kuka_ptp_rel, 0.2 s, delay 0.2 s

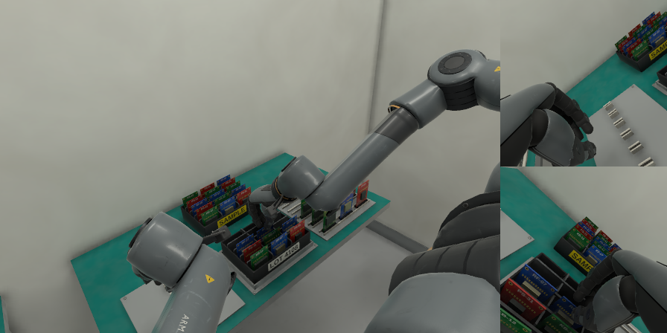R joints 91 19 -108 90 43 -53 100, 566 153 95, 5 -1 -100, 95 31 5, 6, tips 16 36 123, 25 58 125, 6 58 125, -13 42 57. L joints -50 82 25 137 36 -49 63, 436 418 177, 7 2 -100, -97 -24 -8, 10, tips 16 -34 123, 25 -60 124, 6 -60 124, -13 -40 67. Torso joints 690. Camera 1 404 643, 79 -32 -52, -42 -90 -9

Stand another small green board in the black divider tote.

R: PTP_REL {A1 -0.74, A2 7.15, A3 -1.55, A4 3.81, A5 -3.08, A6 2.74, A7 0.29}
R: GRIP(7.3)
R: SET_index({index_x 0.2, index_y -0.4, index_z -1.0})
R: SET_ring({ring_x 0.2, ring_y -1.2, ring_z 4.2})
L: PTP_REL {A1 0.05, A2 0.02, A3 -0.22, A4 -0.05, A5 -0.20, A6 0.09, A7 0.12}
L: GRIP(9.0)
SET_torso({t1 0.9})
